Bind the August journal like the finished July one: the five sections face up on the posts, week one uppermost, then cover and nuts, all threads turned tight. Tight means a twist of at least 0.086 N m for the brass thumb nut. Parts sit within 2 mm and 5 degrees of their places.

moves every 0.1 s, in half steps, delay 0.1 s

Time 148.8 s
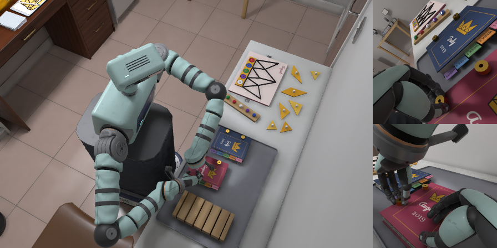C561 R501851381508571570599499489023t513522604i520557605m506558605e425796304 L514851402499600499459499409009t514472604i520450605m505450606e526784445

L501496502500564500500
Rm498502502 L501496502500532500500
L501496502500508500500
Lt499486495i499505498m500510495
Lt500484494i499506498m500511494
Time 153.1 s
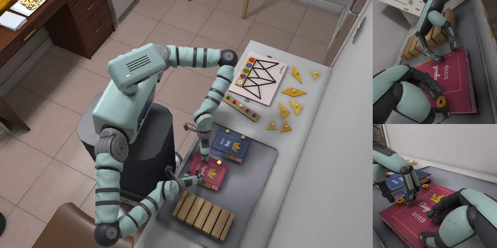C561 R502851381508571570599499489022t513522604i520557605m505557605e425796304 L514851402499600501472498596023t513478605i520443605m506443605e540780487

L499498498499394498500
L498502501499406498500
L499502503501426497500
L499500503502454499500
L499500503502480499500
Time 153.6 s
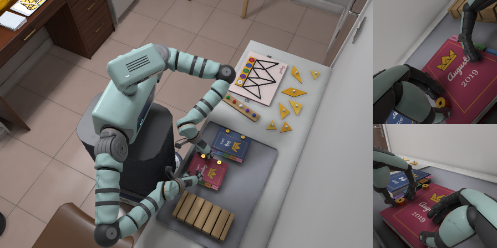C561 R501851381508571570599499489022t513522604i520557605m505557605e425796304 L514851402499600500411500545023t513478605i520443605m506443605e537787471

hold
hold
L499496503500502500500t500498500m500501500
L497496503t500495500i500504500m500505500
Lt500495500
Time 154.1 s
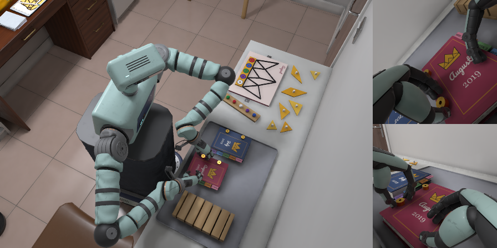C561 R501851381508571570599499489022t513522604i520557605m505557605e425796304 L514851402500600500409500541022t513478605i520443605m506443605e537786468

L498498501500504500500t500495500m500505500
L498498501500518500500t499500500i500504500m500505500
L499498503500538500500t500501500i500504501m500505500e507504536
L499498503500564500500m500500499
L499498503500586500500t500497499i499500500m500502499
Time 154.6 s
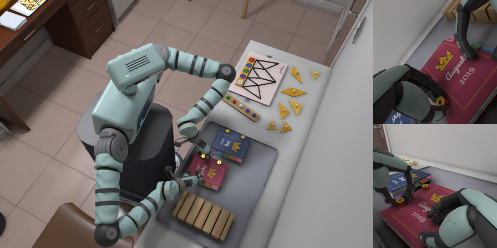C561 R501851381508571570599499489022t513522604i520557605m505557605e425796304 L514851402500600501419499559014t513476605i521449606m506449606e538786472

L499500503498594501500t501490497i499503498m499504498e511490574
L498498501498596501500t501483495i498506497m499508497
Rm500503502 L496498502501598502500t502480493i499508497m499510496
L496498502501594502500t501482494
L496496502499582503500e495416469
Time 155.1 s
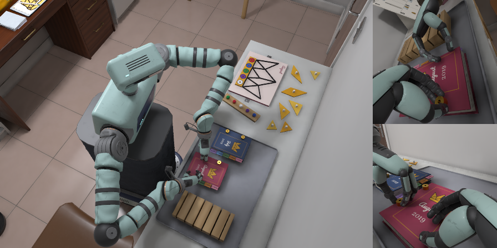C561 R501851381508571570599499489022t513522604i520557605m506557605e425796304 L513851403500600502496498600009t513472604i520450605m504450605e540781488

Rm499503502 L500496500498568501500e492430462
L501496497497558499500m500511495e499498487
L499496498497558499500
L498496501498558501500
L496496502498540501500
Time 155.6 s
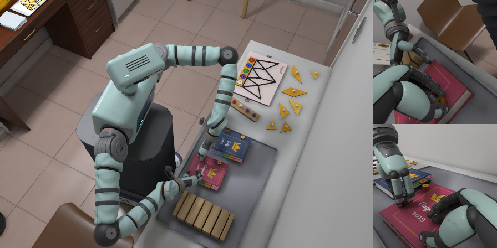C561 R501851381508571570599499489022t513522604i520557605m506557605e425796304 L514851402500600500554500584009t514472604i520451605m504451605e540774485

L496496500
Lt500484494i498505498m501508496
Rm498504501 Lt500482493i498506498
L496496502500502500500
L496496502502516499500
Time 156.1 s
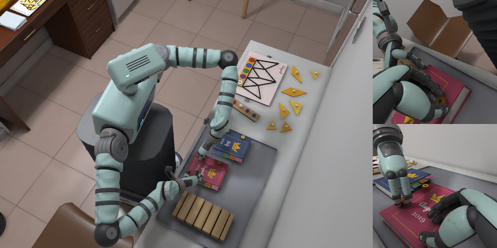C561 R501851381508571570599499489022t513522604i520557605m506557605e425796304 L514851402500600500564500577009t514473604i520451605m505451605e540779485

Rm499504502 L496496502502532499500
L496496502500556500500
L496496502500578500500
L496496502500590500500
L496498502500592500500e482512425
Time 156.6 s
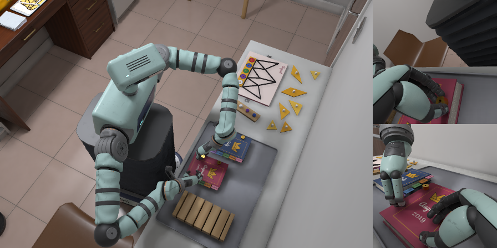C561 R501851381508571570599499489022t513522604i520557605m505557605e425796304 L514851402500600500592500538009t513472604i520450605m505450605e539786479

L496496502499592498500
L496496502501592497500
L496496502501592497500
L498496501499590498500
L499496503499580498500
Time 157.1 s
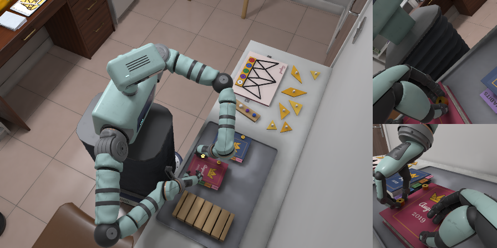C561 R501851381508571570599499489022t513522604i520557605m505557605e425796304 L514851402500600500589500454009t513472604i520451605m505450605e534787460

Rm499505503 L499496503501564497500t500482493m499510495
L499496503501538497500e485490472
hold
Rm500505502 L499496503500504500500
hold
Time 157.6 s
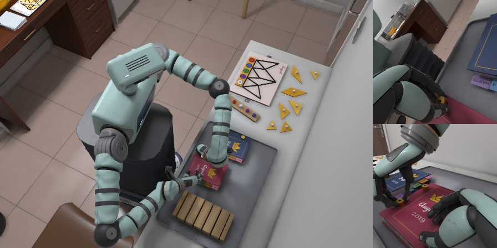C561 R501851381508571570599499489022t513522604i520557605m505557605e425796304 L514851402500600500565500424009t513472604i520450605m505450605e529786451

hold
L499496503499520498500
L499496503499544498500
Rm499505502 L499496503499572498500
L499496503499594498500
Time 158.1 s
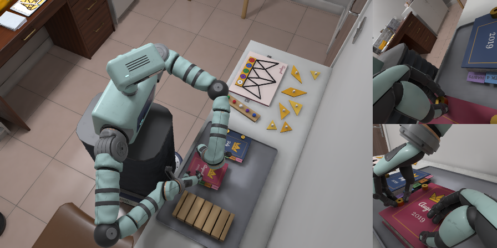C561 R501851381508571570599499489022t513522604i520557605m506557605e425796304 L514851402499600500546500411009t513472604i520450605m504450605e528786449

L499496503499604498500e487494480
Rm498505502 L499496503499606498500e492484486
L501496502499606498500e501486497
L502496504499602498500e508496509
L502496504499588498500
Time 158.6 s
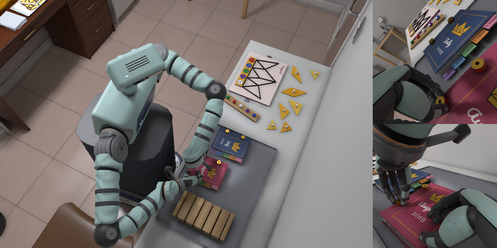C561 R501851381508570570599499489022t513522604i520557605m505558605e425796304 L513851402499600500452500412009t513472604i520451605m504451605e526783445

L501496502499568498500
L501496502499538498500
Rm499504502 L501496502497514499500t499483494m500510495
hold
hold
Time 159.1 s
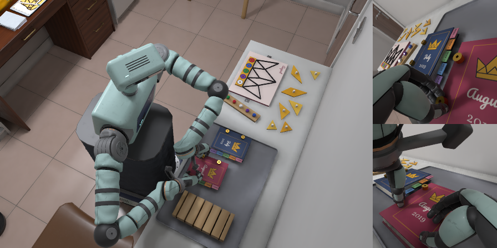C561 R501851381508571570599499489023t513522604i520557605m505558605e425796304 L513851402500600500421500439009t513472604i520450605m504451605e528786449

Rm499503502 Lt498488496i499503499m501508496
hold
L501494502
hold
hold
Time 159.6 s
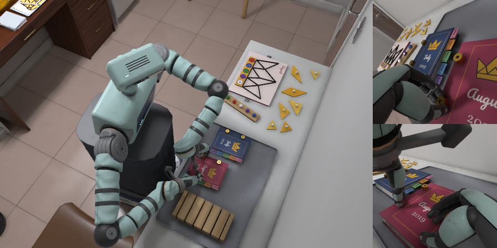C561 R501851381508571570599499489022t513522604i520557605m505558605e425796304 L514851402500600500421500439010t511473604i520450605m506450605e528786449

Lt500494498i500502499m500504498
Lt501500500i500499500m500501500
Lt500501500m500499500
L501496502t500501500i500498500m500498500
L501496502t500502500i500498500m500498500
Lt500502500i500497500m500497500
Lt501504500i500495501m500495500
Lt501503500i500496500
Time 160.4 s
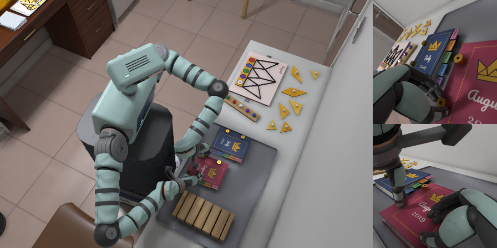C561 R501851381508571570599499489022t513522604i520557605m505558605e425796304 L514851402500600500421500439016t511476605i520448605m506447606e528786450

Lt501502500i500497500
Rm498503501
L499498503500490500500t501500500
Rm498502501 L499496503500470500500
L501494502500444500500
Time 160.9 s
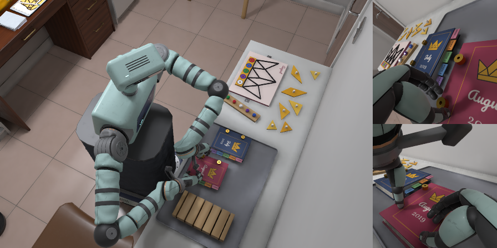C561 R501851381508571570599499489023t513522604i520557605m505558605e425796304 L514851402500600500421500438023t512479605i520443605m506443606e528786449

Rm499502502 L498494501500416500500
L498494501500402500500
L498496501500396500500
L499496503501396502500
L501496502501396502500
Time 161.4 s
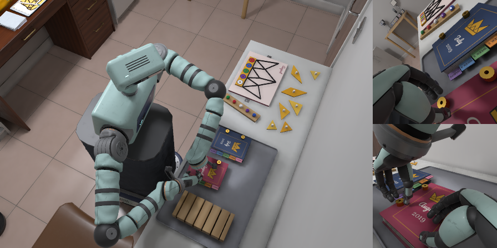C561 R501851381508571570599499489022t513522604i520557605m505558605e425796304 L514850402501600500490500401023t513479605i520443605m506443606e525778443

L501498502500396500500e520514531
L499498503498398501500e531526545
L499498503498398501500e535536561
L499498503500396500500e537544573
L501498502500396500500
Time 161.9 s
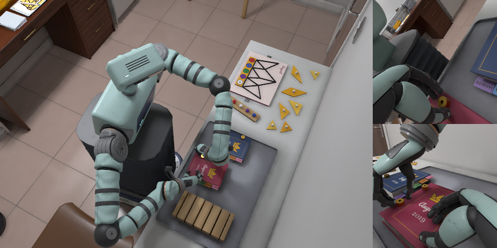C561 R501851381508571570599499489022t513522604i520557605m505557605e425796304 L514850402500600500571500430023t513479605i520443605m506443606e531782453

L501498502500398500500
Rm499502501 L499498503498396501500
L499498503498396501500
L499498503498396501500
L499498503499396498500e512462567
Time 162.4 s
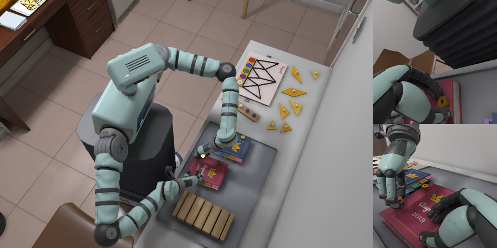C561 R501851381508571570599499489022t513522604i520557605m505557605e425796304 L514850402500600501595499531023t513479605i520443605m506443606e538786476

L499498503499406498500
Rm500502502 L498496501498424501500e501434513
L498496501498436501500
L496498502500440500500e495452493
L495498502501438502500e503524521
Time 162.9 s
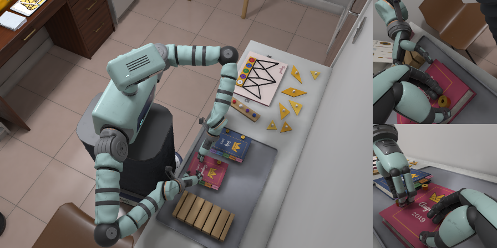C561 R501851381508571570599499489022t513522604i520557605m506557605e425796304 L514850402501600501542499591023t513479605i520443605m506443606e539770484

L497498503498432501500
Rm499502501 L503498501497426499500
L502496499499412498500
Rm498503501 L500496500499400498500
L500498500499394498500
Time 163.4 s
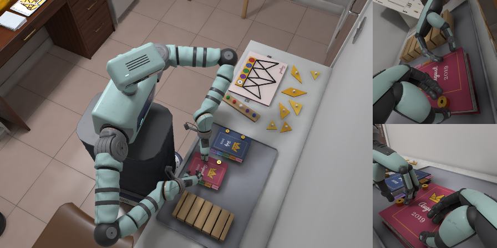C561 R501851381508571570599499489022t513522604i520557605m506557605e425796304 L514850403500600501475499597023t513479605i520443605m506443606e540781487

L500500500500398500500
L500500500499414498500
L498500501501434497500e486492434
L498500501502464499500
hold
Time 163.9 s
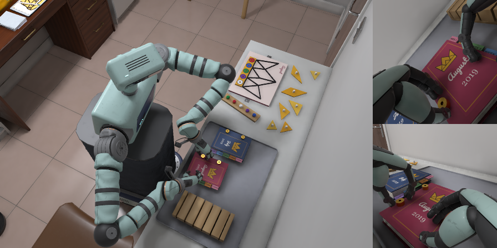C561 R501851381508571570599499489022t513522604i520557605m505557605e425796304 L514850402500600499411500546023t513479605i520443605m506443606e537786470

hold
hold
Rm499502502
hold
L499500503
hold
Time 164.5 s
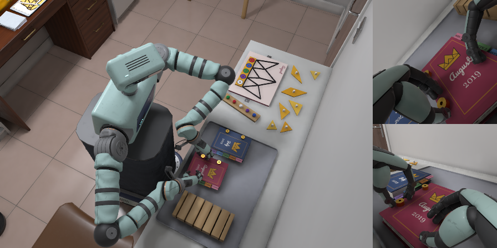C561 R501851381508571570599499489022t513522604i520557605m505557605e425796304 L514851402500600500409500542023t513479605i520443605m506443606e537785468

L498498501
L498498501
hold
Lt500499500m500501500
L499498503t500494500i500505500m500506500
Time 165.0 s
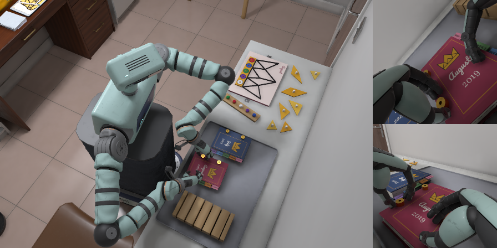C561 R501851381508571570599499489022t513522604i520557605m505557605e425796304 L514851402500600500409500542023t513479605i520443605m506443606e537786468

L497500503
Lt500495500i500505500m500506500
Lt500499500i500505500m500506500
L499498503499510498500t500501500i500505500m499501500
L499498503499526498500t500492498i500503499m499504498
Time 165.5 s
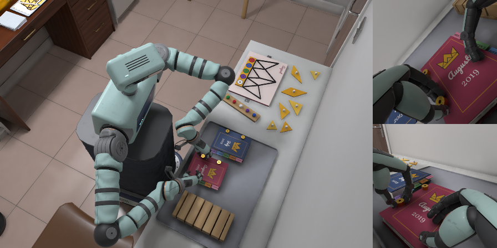C561 R501851381508571570599499489022t513522604i520557605m505557605e425796304 L513851402500600500409500542013t513474605i520449605m506448606e537786468

L499498503500550500500t501484495i499504498m499507496
L498498501501574502500t502479492i498507496m499509495
L499498503500588500500t501481493e513492575
L501496502498592501500i499508497m500510496
L501496502499592503500
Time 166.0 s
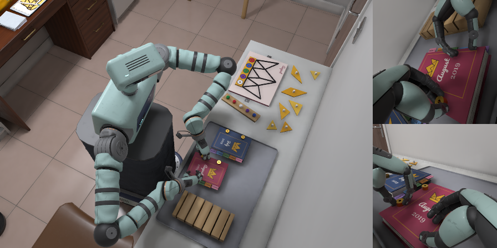C561 R501851381508571570599499489022t513522604i520557605m505557605e425796304 L513851402500600501450499587009t514472604i519450605m504450605e539787482

L499498503500592500500
Rm499503501 L498498501498584501500e501434497
L498496501499570503500
L498496501500560500500
L500496500499554498500
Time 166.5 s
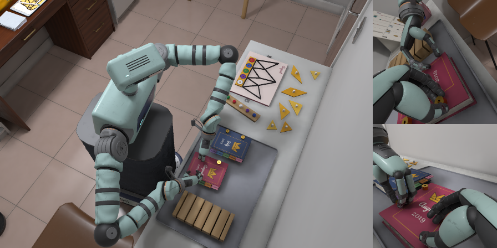C561 R501851381508571570599499489022t513522604i520557605m505557605e425796304 L513851403500600501524499597009t513472604i520451605m506449606e540772486

L502496499497554499500t499487496i499504499m499508497
L497496499498546501500t499485495i498506498m499508496
L498496501499524503500t498483494m499508496
Lt499481493i498508498m500509496
Rm500503502
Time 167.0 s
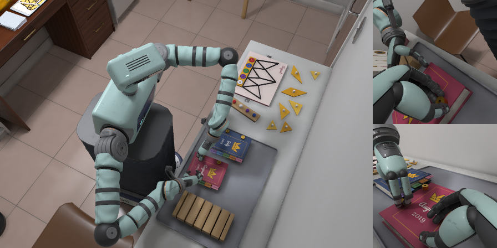C561 R501851381508571570599499489022t513522604i520557605m505557605e425796304 L513851403500600500556500583010t514473604i520450605m505450605e540774484

Li499508497
L498496501500508500500t498481493
Rm499503502 L498496501500524500500
L498498501499546498500
L498498501499572498500
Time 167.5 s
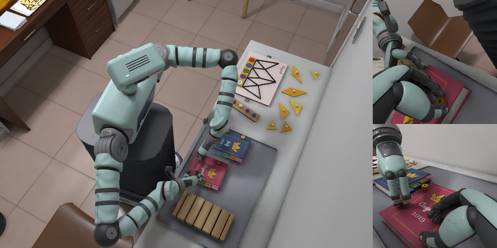C561 R501851381508571570599499489022t513522604i520557605m506557605e425796304 L513851403500600500566500575009t513473604i520451605m506450606e540777484

L498496501502586499500e493538449
L497496499500592500500
L497496499500594500500
L498496501500592500500e477508423
L498496501499592498500
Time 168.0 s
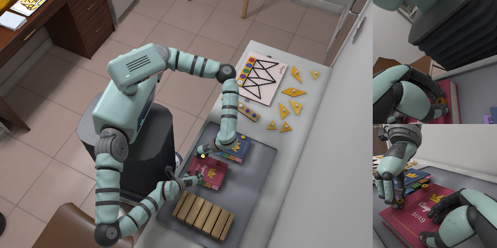C561 R502851381508571570599499489022t513522604i520557605m506557605e425796304 L513851403499600500600501504010t513473605i520451605m506450606e538786472

L496498502499592498500
L498496501501586497500
Rm499504502 L498496501501572497500
L496496502502550499500
L496496502502526499500
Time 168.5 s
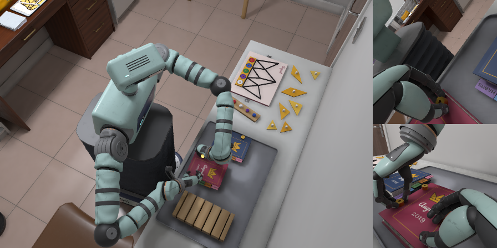C561 R501851381508571570599499489022t513522604i520557605m506557605e425796304 L513851402499600500579500439010t513473605i520451605m506450606e531786455

L498496501499508498500
Rm499505503
hold
Lt498489497i499504499m499505498
Lt500499500i500501500m500501500
Rm498505502 Lt500501500i500499500m500499500
Lt500501500i500499500m500498500
L499498503t499501499i500498499m500498499
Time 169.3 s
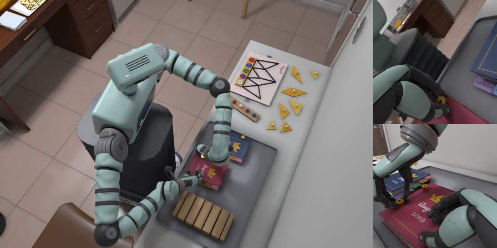C561 R501851381508571570599499489022t513522604i520557605m505557606e425796304 L513851402500600500572500430012t515474605i521450605m506449606e530786452

Lt499502500i500497500m500497500
Lt499504499i500494500m500494500
Lt498504500m500495500
Lt499502499
Rm499504502 Lt499500500
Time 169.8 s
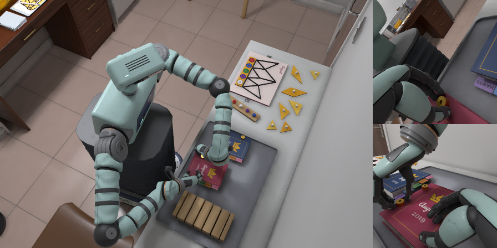C561 R501851381508571570599499489022t513522604i520557605m505557605e425796304 L513851402500600500572500430022t514479605i520444605m506444606e530786453

L501498502500492500500e502494499
L501496502500474500500
L499494503500448500500
L499494503500422500500
L501496502500406500500
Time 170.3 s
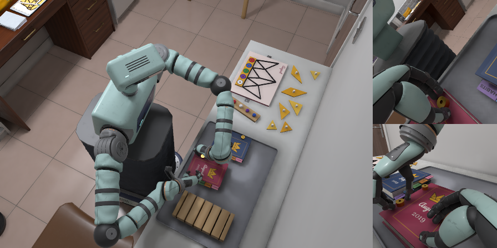C561 R501851381508570570599499489022t513522604i520557605m505557605e425796304 L513851402500600500585500447023t513479604i520443605m506443605e532785456

L501496502500400500500e527500577
L499498503498398501500
L501498502498398501500e520486581
L501498502498398501500
L501496502498398501500
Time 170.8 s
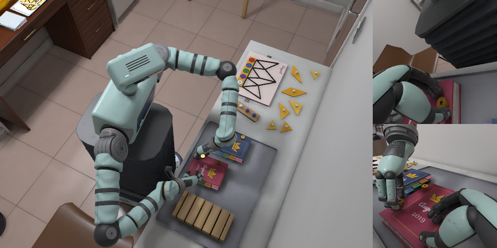C561 R501851381508571570599499489022t513522604i520557605m505557605e425796304 L513851402501600501593499536023t513479604i520443605m506443605e539784477

Rm499505501 L498496501498410501500e502438530
L498496501498434501500
L498498501498452501500e492432482
L498500501500458500500
L497498503501460502500e489454474
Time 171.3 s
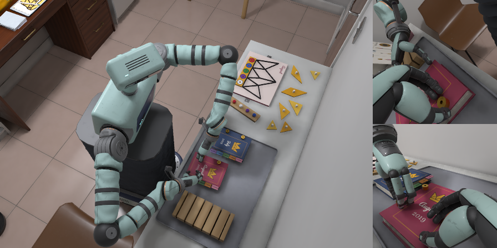C561 R501851381508571570599499489023t513522604i520557605m505558605e425796304 L513851402501600500545500590023t513479604i520443605m506443605e539768482

L493498503501448502500
Rm499504502 L496498502500424500500
L506494499497406499500
Rm499503503 L506494499497400499500
L501498497499398498500
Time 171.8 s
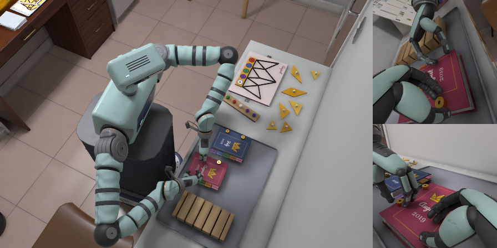C561 R501851381508571570599499489022t513522604i520557605m505557604e425796304 L513851403499600501486499599023t513479604i520443605m506443605e540776486

L499500498499398498500
L500500500499406498500e485510421
L500500500501422497500
L500500500502446499500
L499500503502474499500
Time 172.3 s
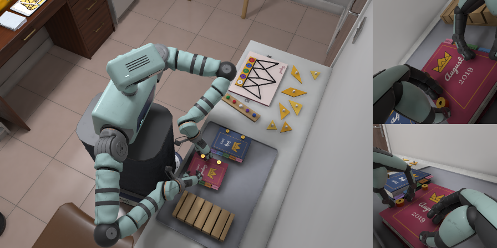C561 R501851381508571570599499489022t513522604i520557605m505557605e425796304 L513851402500600499415500552023t513479604i520443605m506443605e537783470

hold
hold
hold
Lt500495500i500504500m500506500
hold
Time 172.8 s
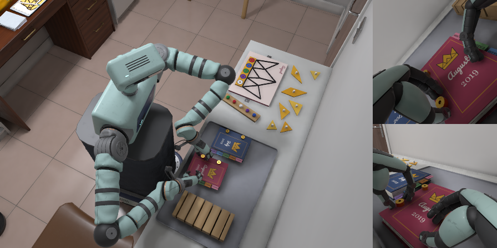C561 R501851381508571570599499489022t513522604i520557605m505557606e425796304 L513851402500600500409500542023t513479604i520443605m506443605e536782466

Lt500495500i500504500m500506500
Lt500495500i500505500m500506500
Lt499500500m500501499
Lt500501500i499505500
Lt500494498i499501499m500505498
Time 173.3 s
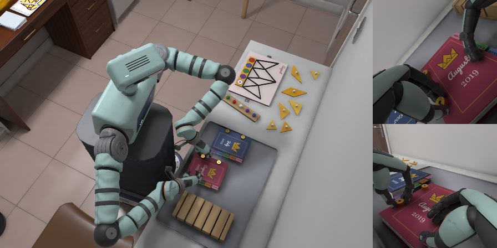C561 R501851381508571570599499489022t513522604i520557605m505557606e425796304 L513851402500600500409500542013t513474605i521450605m506448606e536782466

Rm499504501 Lt501485495i499504498m499509497
Lt502481494i499506497m499511496
hold
Rm499504502 L501498502500508500500
L501498502500524500500t501484494
L499498503500548500500t501483494i498507498
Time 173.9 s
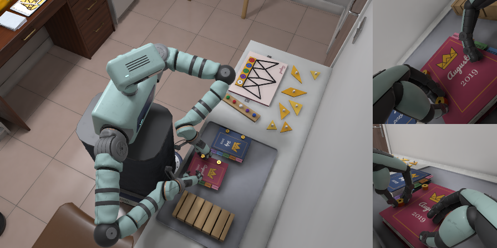C561 R501851381508571570599499489022t513522604i520557605m505558605e425796304 L513851402500600500410500544009t513472604i520451604m505450605e537782467

L498498501498574501500t500484494i498506498e515506570
L498498501498592501500
L499498503500598500500t498482493i499508497m500510495
L499498503501598502500t498480492i499509497m500511495
L497500503501598502500t498478491i499510496m500512494e500436515
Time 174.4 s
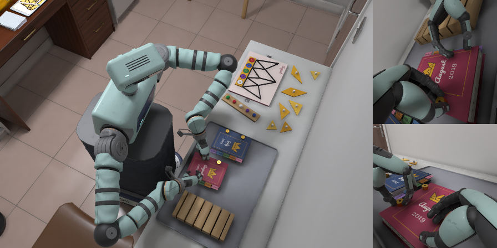C561 R501851381508571570599499489022t513522604i520557605m505557605e425796304 L513851402500600501460499592009t516472604i519451605m505450605e540782484

L497498503498588501500t497478491
L496498502499564503500e487412455
L498498501499546503500t497480492i498508497m498512494
L502496499499538498500t496483493i499505498m498510495e492472477
L502496499499538498500t496485495i499503499
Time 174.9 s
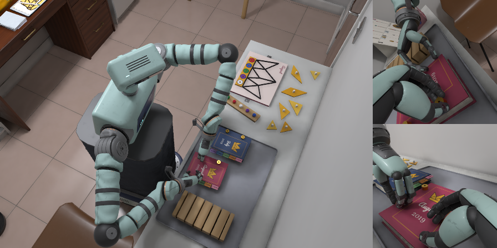C561 R501851381508571570599499489022t513522604i520557605m505557605e425796304 L513851403499600501529500596008t515472604i520452604m506450605e537761478

L501498502500546500500t496482493i499505498
Rm499503502 L501498502500554500500t496480492i498506498m500511495
L498496501499544503500t495478490i498507497m500512494
L498496501499522503500
L498496501500508500500t494479491i499508497
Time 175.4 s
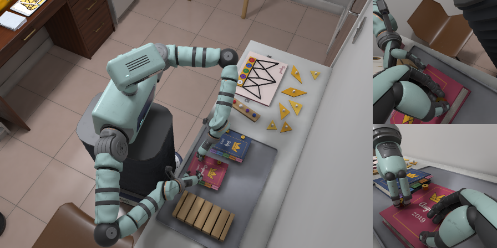C561 R501851381508571570599499489022t513522604i520557605m505557605e425796304 L513851403500600500562500578007t517471604i520452604m504451605e540776483

Lm501513493
hold
L498498501500500500500t496489496i499503499m500507497
Lt500499500i499500500m499501500
Lt500500499i499499500m498499500
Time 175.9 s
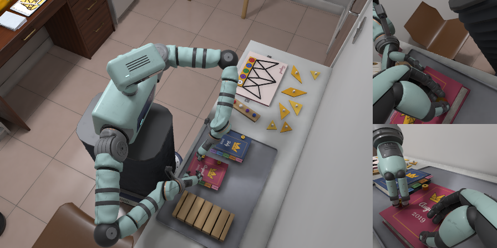C561 R501851381508571570599499489022t513522604i520557605m505557605e425796304 L513851402500600500567500575007t516471604i520453604m505450605e540777484

Lt500501500i500498500m499498500
L498498501t500501500i500497500m499498500
Lt500502500i500496500m500497500
Lt498505500i500493501m501495500
Lt496505500i500495501
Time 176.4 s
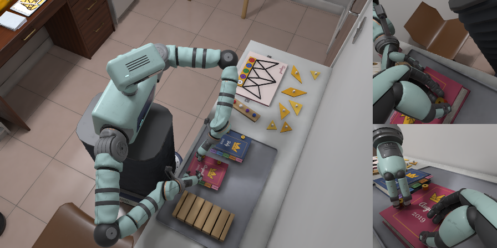C561 R501851381508571570599499489022t513522604i520557605m505557605e425796304 L513851402500600500567500574013t517474605i520449604m503448606e540777483

Lm501497500
Lt498501500i500498500m501498500
L501496502500490500500t499500500
L501496502500472500500
L500496500500460500500
